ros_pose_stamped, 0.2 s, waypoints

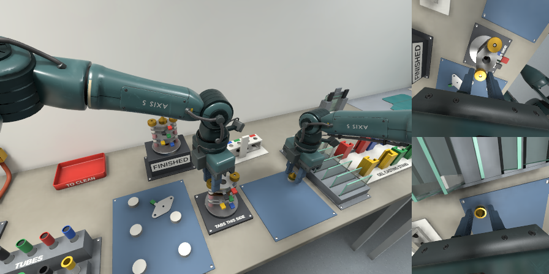R 549 -291 21, -1 1 -100, -94 -34 0, 35. L 441 -17 118, 0 0 -100, -87 -49 0, 28. Base. Head 0 37. Camera 116 0 505, 80 0 -60, -1 -100 0
right_pose: {position: {x: 0.5486, y: -0.2908, z: 0.0209}, orientation: {x: -0.817, y: 0.576, z: 0.005, w: 0.001}}
right_gripper: {position: 0.0346}
left_pose: {position: {x: 0.4405, y: -0.0165, z: 0.1182}, orientation: {x: -0.863, y: 0.505, z: -0.001, w: 0.000}}
left_gripper: {position: 0.0283}
base: {forward: 0.0000, left: 0.0000, turn_left: 0.000}
head: {pan: -0.005, tilt: 0.647}

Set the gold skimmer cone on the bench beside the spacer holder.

right_pose: {position: {x: 0.5488, y: -0.2904, z: 0.0209}, orientation: {x: -0.818, y: 0.576, z: 0.004, w: 0.000}}
right_gripper: {position: 0.0379}
left_pose: {position: {x: 0.4405, y: -0.0167, z: 0.1183}, orientation: {x: -0.862, y: 0.507, z: -0.001, w: 0.000}}
left_gripper: {position: 0.0162}
base: {forward: 0.0000, left: -0.0002, turn_left: 0.000}
